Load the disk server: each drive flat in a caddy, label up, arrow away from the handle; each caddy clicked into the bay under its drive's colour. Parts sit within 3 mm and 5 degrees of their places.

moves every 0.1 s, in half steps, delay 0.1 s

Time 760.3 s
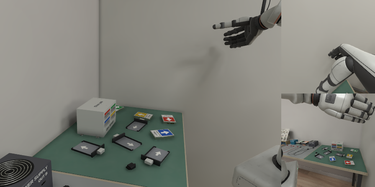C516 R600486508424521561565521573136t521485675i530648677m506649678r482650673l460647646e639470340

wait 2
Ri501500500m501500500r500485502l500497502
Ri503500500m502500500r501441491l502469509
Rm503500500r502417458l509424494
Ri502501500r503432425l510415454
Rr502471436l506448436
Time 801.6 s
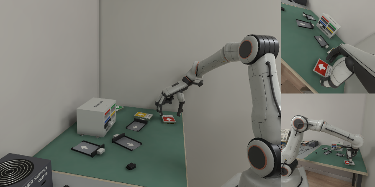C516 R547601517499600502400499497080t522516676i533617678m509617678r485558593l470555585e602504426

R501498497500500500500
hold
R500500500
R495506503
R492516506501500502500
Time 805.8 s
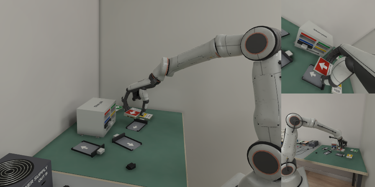C516 R496593497494600505410493542065t521522677i533609678m509609678r485561580l469559573e595499408

R515526483499500503500
R518536476501500504500
R518536476503500505500
R513534484
R507526493
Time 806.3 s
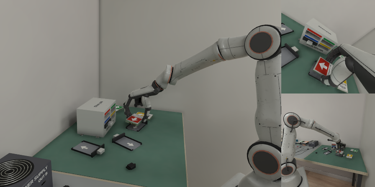C516 R500602492491599507410489542065t521522677i533608678m509609678r485561580l469559573e597498406

R506516501
R506510505
R506508505
R504506502
R506502498
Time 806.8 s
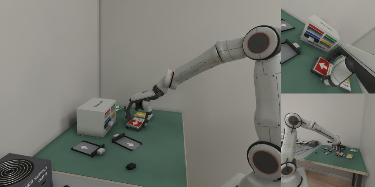C516 R501606493491599506410490542065t521522677i533608678m509609678r485561580l469559573e596498407

R508500497499500498500
R503502498497500495500
R498504501496500491500
R498506501496500491500
R498504501497500492500
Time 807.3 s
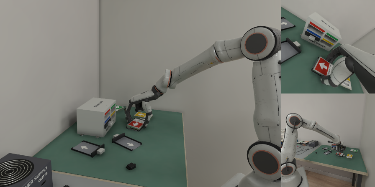C516 R501607493497600504409496542065t521522677i533609678m509609678r485561580l469559573e594499409

R500502500
R502502499499500498500
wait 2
Rt501510499i500496499m500495499
R502500499t500503500i500499500m500498500
R502498499t500499500i500501500m500501500
R503498501t500499500i500501500m500501500
R508496512t500498500i500502500m500502500
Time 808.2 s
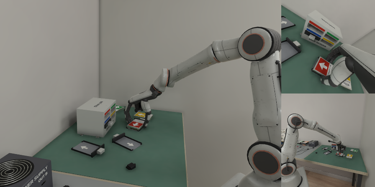C516 R501607493499600502409498542068t521521677i534610678m509610678r485561580l469559573e594499410

R514496524500504500500t500498500i500502500m500502500
R519496535500508500500t500495500i500506500m500506500r500499502l500499502
R520498537500508500500t500491500i500510500m500510500r500498506l501498505
R520498533501510502500r500499504l500499504
R517500529503512501500m500505500r500498509l502497505
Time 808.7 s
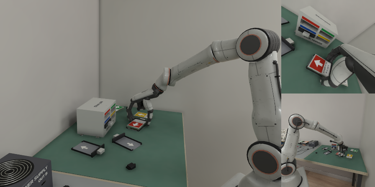C516 R505607500499600502412499547084t521514677i534619678m509619678r486559584l469557576e593500413

R513502523502510499500l502497505
R511502519500510500500r500499507l501498504
R508500512m500499500l500500503
Rr500500502
Rl501501502
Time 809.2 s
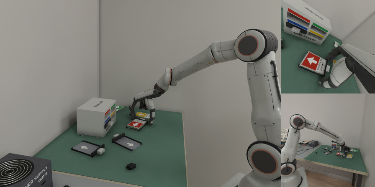C516 R507608506499600502416498554089t521511677i534621678m509622678r486558593l469555583e593501414

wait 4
R501498497
hold
hold
hold
Rt500505500i500494500m500494500
Rt500511500i500489500m500489500
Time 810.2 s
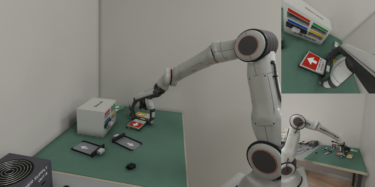C516 R507608505499600503416498554089t521511677i534621678m509621678r486557594l470555584e593501414

Rt500512500i500488500m500488500
Rt500503500i500501500m500487500
Rt500498500m500487500
Rm500487500
Rm500487500
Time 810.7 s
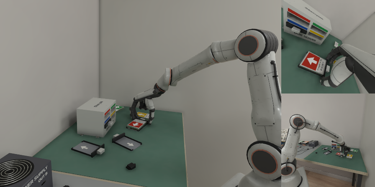C516 R507608505499600503416498554071t521516677i534617678m509600678r486557594l470555584e593501414

Rm500487500
Rt500502500i500499500m500495500
Rt501517499i499492500m499496497r500500498l500500499
Rt502534495i499484499m499490494r500500496l500500496
Rt503544491i498480497m499483491r500500496l501501496
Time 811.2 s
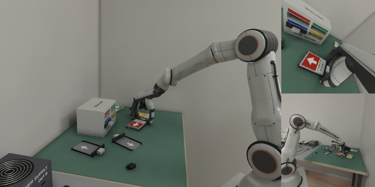C516 R507608505499600503416498554064t521518677i533614678m509591678r486557593l470555583e593501414

Rt503541491r500500496l501501496
Rt504543490i498476496m499479491r500500496l501501496
Rr500501496
Rr500501496l500501497
Rr500501496l500501497
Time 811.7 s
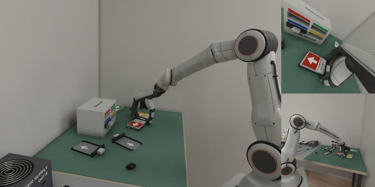C516 R507608505499600502416498554062t521519677i534614678m509591678r486558586l470557577e593501414

hold
R503492501498500501500r500501496l500501497
R504482502492500503500
R504474502489500505500
R501474502490500507500t503544490r499502499l500501499
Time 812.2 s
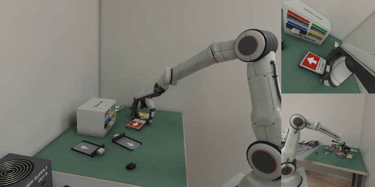C516 R508606506498600499416499554062t522519677i534614678m509590677r486559580l469559573e593501415

R501478502493500504500
hold
hold
R503498498498500501500
hold
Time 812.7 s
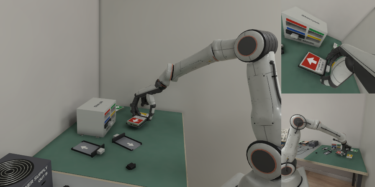C516 R507603506496600495416499554062t522519677i534614678m509590677r486560580l469560572e594501415

hold
R501476494500504500500
R499454488500508500500
R498428479500516500500m499481493
R498422472497524499500
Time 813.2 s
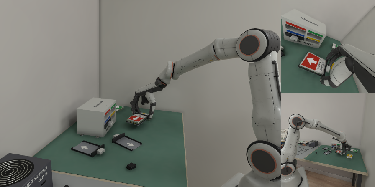C516 R507597504495600495418499557062t522519677i534614678m509590677r486560580l469560572e596499410

R496438466500528500500
R496468466500530500500
R495488465499530498500
R495494465499528498500
R495498465500526500500
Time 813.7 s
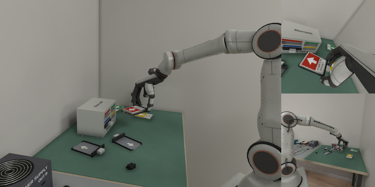C516 R506586496494600496437500577062t522519677i534614678m510590678r486560580l469560572e601496399

R496498466500526500500
R496498466499528498500
R495498465499530498500
R496498462500532500500
R496498459500534500500
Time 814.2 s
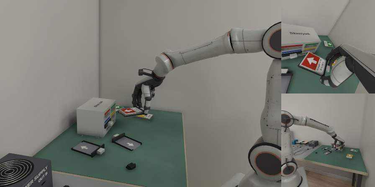C516 R505586486494600498460499592062t522519677i534614678m510590678r486560580l469560572e604496394

R495496457499536498500
R494498456499538498500
R494500456499538498500
R494500456497538499500
R494500456497538499500
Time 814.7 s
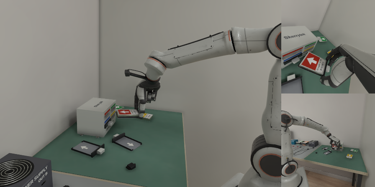C516 R503586475494600501494498600062t522519677i534614678m510590678r486560580l469560572e602496393

R494502456497536499500
R496506459496532498500
R496508466496528498500
R499508477497520499500
R500506486497512499500
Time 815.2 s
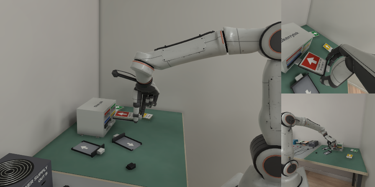C516 R502587465494600503525499597062t522519677i534614678m510590678r486560580l469560572e595497394

hold
R501500497
hold
hold
hold
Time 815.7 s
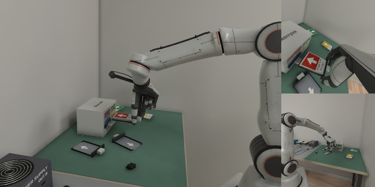C516 R501588463495600502528500596062t522519677i534614678m510590678r486560580l469560572e594497395

R486496500500502500500
R468494500501502497500
R462494501
R471496503
R481496503
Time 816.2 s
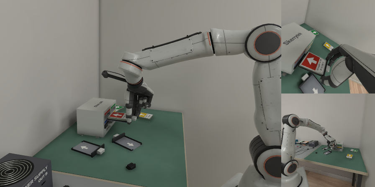C516 R494587464497600502529499596062t522519677i534614678m510590678r486560580l469560572e587499397

R488498503
R492500503
R494504502
R494502502
R494500502
